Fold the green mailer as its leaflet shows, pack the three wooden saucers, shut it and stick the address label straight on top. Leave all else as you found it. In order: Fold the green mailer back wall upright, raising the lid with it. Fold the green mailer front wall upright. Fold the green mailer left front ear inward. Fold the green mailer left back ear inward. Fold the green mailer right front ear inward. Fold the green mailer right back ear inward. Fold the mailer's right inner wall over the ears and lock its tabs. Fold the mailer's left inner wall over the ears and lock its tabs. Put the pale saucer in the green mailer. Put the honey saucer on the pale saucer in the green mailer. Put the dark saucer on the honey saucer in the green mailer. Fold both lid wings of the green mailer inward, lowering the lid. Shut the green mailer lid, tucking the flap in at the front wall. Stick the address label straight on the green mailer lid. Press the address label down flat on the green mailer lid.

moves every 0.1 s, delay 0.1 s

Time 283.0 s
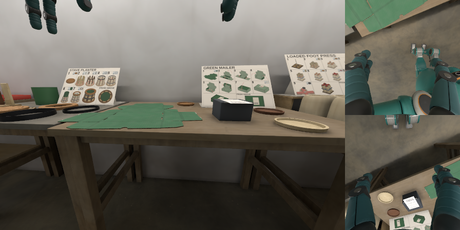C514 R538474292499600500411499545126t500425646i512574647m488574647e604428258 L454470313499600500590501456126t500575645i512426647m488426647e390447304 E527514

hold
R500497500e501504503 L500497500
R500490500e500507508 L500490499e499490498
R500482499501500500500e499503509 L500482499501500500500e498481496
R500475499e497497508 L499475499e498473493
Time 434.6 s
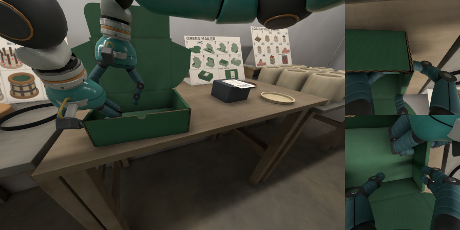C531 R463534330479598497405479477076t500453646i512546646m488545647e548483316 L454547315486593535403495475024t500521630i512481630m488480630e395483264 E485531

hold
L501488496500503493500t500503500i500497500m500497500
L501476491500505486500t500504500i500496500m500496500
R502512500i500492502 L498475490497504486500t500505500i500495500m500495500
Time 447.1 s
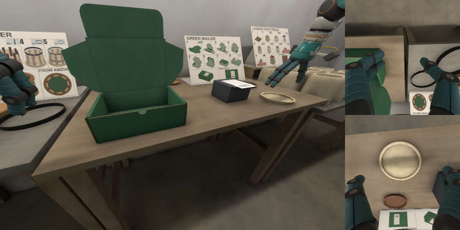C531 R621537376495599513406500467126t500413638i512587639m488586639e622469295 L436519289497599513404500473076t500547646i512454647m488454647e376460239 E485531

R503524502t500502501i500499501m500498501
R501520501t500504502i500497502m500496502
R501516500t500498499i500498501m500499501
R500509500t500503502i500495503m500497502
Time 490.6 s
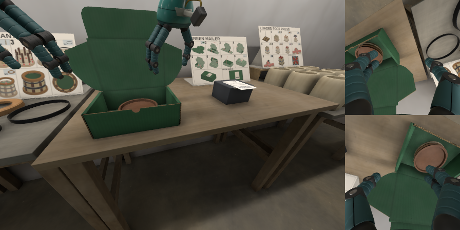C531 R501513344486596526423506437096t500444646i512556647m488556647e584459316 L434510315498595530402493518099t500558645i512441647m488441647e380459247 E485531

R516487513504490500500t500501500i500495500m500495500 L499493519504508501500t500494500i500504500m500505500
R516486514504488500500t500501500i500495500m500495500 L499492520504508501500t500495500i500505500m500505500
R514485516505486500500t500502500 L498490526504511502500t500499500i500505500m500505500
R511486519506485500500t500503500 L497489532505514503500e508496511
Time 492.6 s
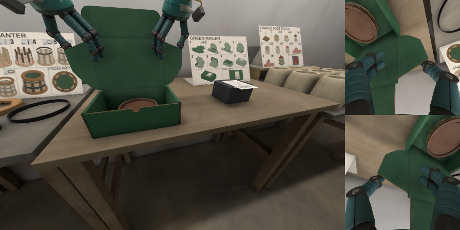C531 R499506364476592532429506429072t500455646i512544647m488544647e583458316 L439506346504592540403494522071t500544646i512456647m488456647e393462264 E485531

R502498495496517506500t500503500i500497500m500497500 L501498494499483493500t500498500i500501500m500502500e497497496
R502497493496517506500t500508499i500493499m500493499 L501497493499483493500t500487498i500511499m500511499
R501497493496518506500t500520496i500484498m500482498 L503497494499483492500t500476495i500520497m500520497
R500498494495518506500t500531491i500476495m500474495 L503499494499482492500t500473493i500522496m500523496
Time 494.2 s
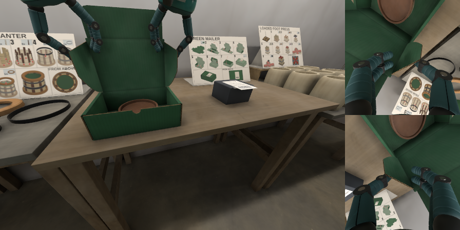C531 R498504354476592532406470515037t500471645i512525646m488525646e584461316 L445504338504592539428530437039t500530645i512473646m488474646e392464263 E485531

R499503493501495498500t500524489i500483494m500483494e501497500 L505503495501505502500t500473488i500518493m500518493
R499503494502492498500t500516494i500488497m500487497 L504504495501507503500t500480492i500515496m500515496e499498499
R500503496t500504500i500497501m500491499 L502503497500505503500t500492499i500506500m500511498
R500500499501498499500t500498503i500503503m500495500 Lt500500503i500498503m500507500
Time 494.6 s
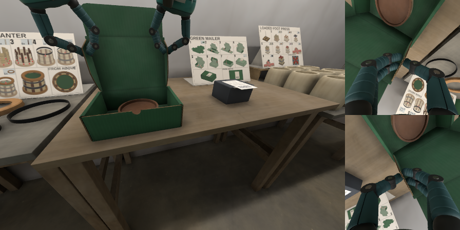C531 R498505351476592532404472509000t500493638i512507640m488514642e585460316 L448505337504592540424529441001t500508638i512493640m488487642e392464262 E485531

Rt500497503i500503503m500496500 Lt500503503i500496503m500505500
Rt500500502i500502502m500493499 Lt500501501i500498501m500508497
Rt500511496i500494498m500487495 Lt500491496i500505498m500514494
Rt500520489i500486494m500481492 Lt500482490i500512494m500519491
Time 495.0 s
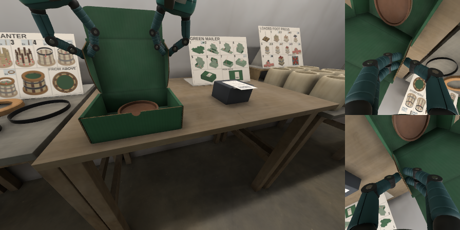C531 R498505351476592532404473505004t500489642i512509643m488512644e585460316 L448505336503592540422527444003t500510642i512491643m488488645e392464263 E485531

Rt500520488m500482491 L500501500
Rt500520489i500488495m500478490 Lt500481490i500511496m500522490
Rt500519490i500490496
Lm500523489
R501501499t500517491m500479491 L500501499i500512495
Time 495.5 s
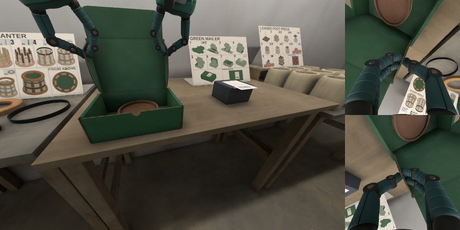C531 R498505351476592532404473505000t500493641i512504642m488511645e585460316 L448505336503592540422527444000t500507641i512496642m488489644e392464263 E485531

R502503494503501501500t500516492i500491496m500480491 L501503494504500501500i500511495m500523489
R504506488508501502500t500514493i500493497m500481492 L502506487508500502500t500483492i500510496m500521490
R506511481513501504500i500494497m500482492 L504511480512499503500t500485492i500509496
R508516477516501504500t500513494i500495498m500483493 L506516476516499504500t500485493i500508497m500520491
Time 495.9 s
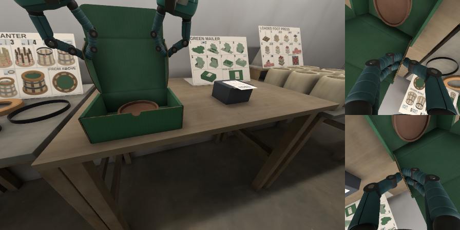C531 R498506348475589537404471504000t500493642i512504643m488511645e587460315 L449506333502589545421529446000t500507642i512496642m488489645e390464260 E485531

R508521476517501505500t500512494m500484493 L506521475517499505500t500487493i500507497m500519491
R507523479517501505500t500511494i500496498 L505524477517499505500t500488494i500506497m500518492
R505525484516501504500t500510495i500496498m500485493 L504525483516499504500t500489494
R503523490514501504500t500509496i500497499 L502524490514499503500t500490495i500505498m500517493
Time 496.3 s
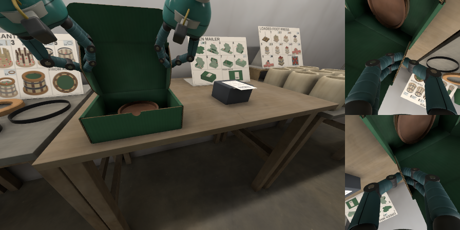C531 R501512338469575558407464496000t500493642i512505643m488512645e594467313 L451512324496575566419536454000t500507642i512495643m488489645e385471255 E485531

R501519498511500503500m500485494 L500520498511500503500i500504498
R499514506508500503500 L498515505508500502500t500491496m500516493
R498509512505501502500 L496510512505499501500
R497506515t500508496i500498499m500486495 L495507515
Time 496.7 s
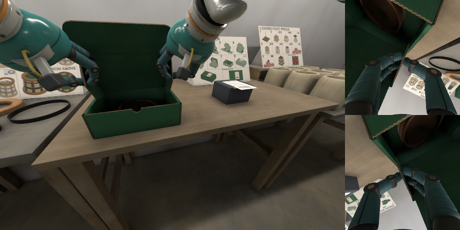C531 R502519337465562570409461489000t500492643i512505644m488512645e595475312 L452519322493563578417540461000t500508642i512495643m488489645e385479253 E485531

R497503514m500487494 L495504514t500491496i500503498m500515494
R497501511i500499499 L495502512t500492496
R498501507500500500500t500507496
Li500502499
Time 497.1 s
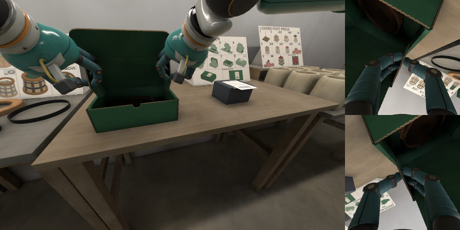C531 R500521342465561571409461489000t500492643i512505644m488512645e594477312 L450520327492561579417540461000t500508643i512495643m488489645e386480253 E485531

R501501501t500509496i500497499m500485495 L499502501
Rt500511495i500496499m500484494
Rt500512494i500495498m500483493
Rt500509496i500497499m500487495
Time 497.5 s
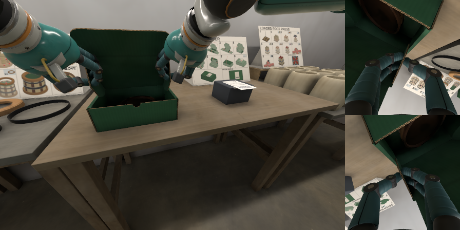C531 R500521342465560571409461488000t500492643i512505643m488512645e594477312 L450520328492561579417540461000t500508643i512495643m488489645e386480253 E485531

Rt500503499i500499500m500496499
R501501500t500499500i500501500m500501500
Rt500498500i500502500m500502500
R501500499t500500499i500500499m500499499
R501499497t500500499i500501500m500499500 Lt500491496i500504499m500516494
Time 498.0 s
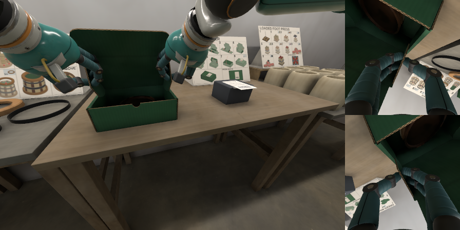C531 R501521342465561571409461489003t500490643i512506644m488514646e595477312 L450520328492561579417540461000t500508643i512495643m488489645e386480253 E485531

R501496494t500497499i500504500m500502499
R504489486t500490501i500512502m500508500
R508483480t500491502i500510502m500506500e505488499
R515484483498500500500t500489502i500513502m500510501 Lt500492497i500502499m500514494
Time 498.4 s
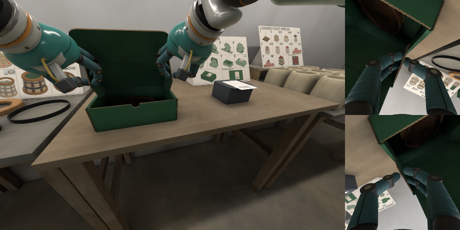C531 R502518338465561571409461489014t500484643i512512644m488518645e595476312 L450520328492561579417540461000t500509643i512495644m488490645e386480253 E485531

R523488491495500499500i500509502m500504501 Lt500493497i500501499
R532493502492500498500t500492501i500511501m500506501 Lm500513494
R537494510491500497500i500507501 Lt500494498i500500499m500512495
R531490513490502498500t500493500i500508500m500506500 Li500500501
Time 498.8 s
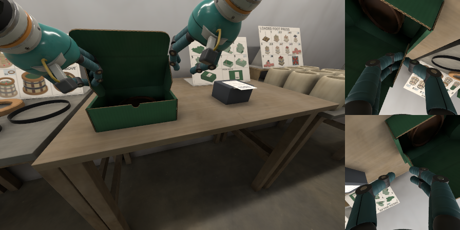C531 R514513336466567566408462492033t500475645i512524646m488525647e605468307 L450521328492561579417540461000t500509643i512495644m488490645e386480253 E485531

R520484511491505500500t500496500i500504500m500504500 Li500500501
R507476509492508501500t500493500i500507500m500506500
R498471507492510502500t500496500i500504500m500504500 Lt500495498i500501499m500511496
R494468507493511503500t500493500i500507500m500507500e487483508 Lt500496498m500510496
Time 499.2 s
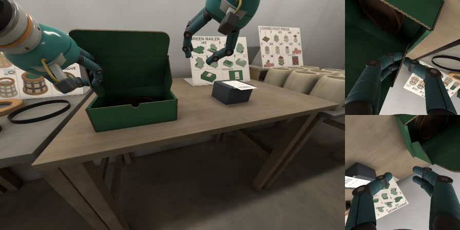C531 R521505340472575560408461505045t500468645i512530646m488530647e613459302 L450521328492561579417540461000t500509644i512494645m488490645e386480253 E485531

R494468507493511503500t500496500i500504500m500504500 Li500500499
R494469507493511503500t500493500i500507500m500507500 Lt500497499i500499500
R492471506493511503500t500496500i500504500m500504500 L499502501500500500500
R488474507493512503500t500493500i500507500m500507500 Lt500495498i500501500m500511496
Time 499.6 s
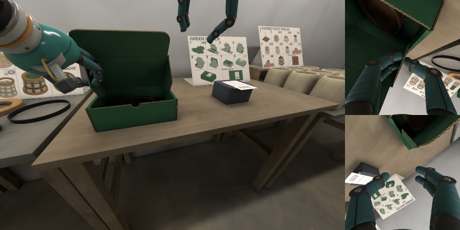C531 R518492343478580556412459524058t500462645i512536646m488536647e607452305 L450521328492561579417540461000t500509644i512494644m488490645e386480253 E485531

R481479507492513503500t500497500i500504500m500504500
R473487506492514503500t500494500i500507500m500507500 Lt500494497m500512495
R466493506491515503500t500497500i500504500m500504500 Lt500494498
R462498506491515504500t500493500i500507500m500506500
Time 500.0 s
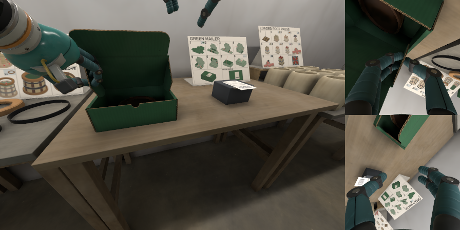C531 R509484345485586549421459546069t500457645i512542646m488543647e594449311 L450521328492561579417540461000t500509643i512495644m488490645e386480253 E485531

R459500505491515504500t500497500i500503500m500503500e453496512
R458501505491515504500t500493500i500506500m500506500
R457501505490516504500t500497500i500503500m500504500
R458501506490516504500t500493500i500507500m500507500 Lt500495498i500499500m500510496
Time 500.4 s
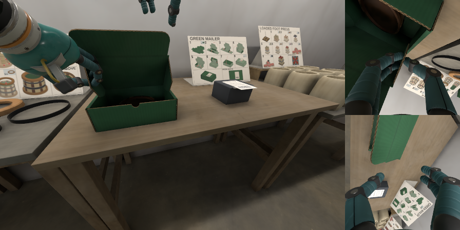C531 R492484347490591539436464568080t500451645i512548647m488548647e573448317 L450520328492561579417540461000t500509644i512495644m488490645e386480253 E485531

R458501506491516504500t500497500i500503500m500503500 Lt500496498
R459501505491515504500t500493500i500507500m500507500 Li500498501
R460502504492514504500t500498500i500502500m500502500 Lt500496499i500501500
R464503500494511504500t500493500i500507500m500507500 Lt500495498
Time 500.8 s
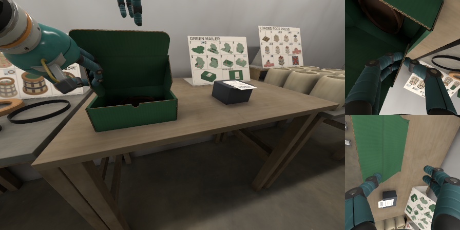C531 R476484348493596529453471584089t500446645i512552647m488552647e551448317 L450520328492561579417540461000t500509644i512494644m488490645e386480253 E485531

R470506495496507502500t500498500i500502500m500502500 Lm500511496
R476508491t500493500i500508500m500508500
R480509489t500495500 Lt500496498m500510496
R488506492501500501500
